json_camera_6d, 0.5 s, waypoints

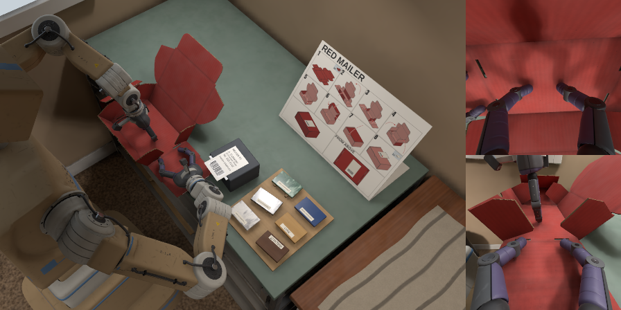R -199 4 1426, -55 -53 64, 82 -48 30, 56, tips 0 -36 146, 0 36 147. L -282 -75 1478, 12 43 89, -63 -66 41, 38, tips 0 30 145, 0 -25 145. Base. Camera 1985, 0 -53 -84
{"right": {"position": [-0.199, 0.004, 1.426], "rotation": [-0.150, -0.693, -0.705, 0.821, -0.485, 0.302], "gripper": 0.056, "thumb": [0.000, -0.036, 0.146], "index": [0.000, 0.036, 0.147]}, "left": {"position": [-0.282, -0.075, 1.478], "rotation": [-0.769, 0.610, -0.192, -0.628, -0.664, 0.407], "gripper": 0.038, "thumb": [0.000, 0.030, 0.145], "index": [0.000, -0.025, 0.145]}, "base": [0.000, 0.000, 0.000]}

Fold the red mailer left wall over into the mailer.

{"right": {"position": [-0.199, 0.004, 1.426], "rotation": [-0.150, -0.694, -0.704, 0.821, -0.485, 0.303], "gripper": 0.056, "thumb": [0.000, -0.037, 0.146], "index": [0.000, 0.036, 0.147]}, "left": {"position": [-0.282, -0.076, 1.478], "rotation": [-0.770, 0.609, -0.193, -0.628, -0.665, 0.405], "gripper": 0.055, "thumb": [0.000, 0.032, 0.147], "index": [0.000, -0.038, 0.147]}, "base": [0.000, 0.000, 0.000]}
